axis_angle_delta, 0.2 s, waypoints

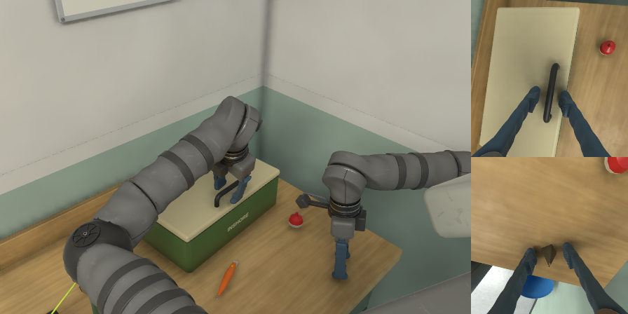R 435 -131 18, -7 -9 -99, 78 -63 0, 50. L 634 74 142, 35 -10 -93, -86 -44 -27, 36. Camera -104 371 773, 76 -32 -56, -38 -93 2

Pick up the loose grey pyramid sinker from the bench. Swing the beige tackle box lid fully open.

right position: 0.0 0.0 0.0; gripper: 1.1
left position: 0.0 0.0 -0.1; gripper: 1.1
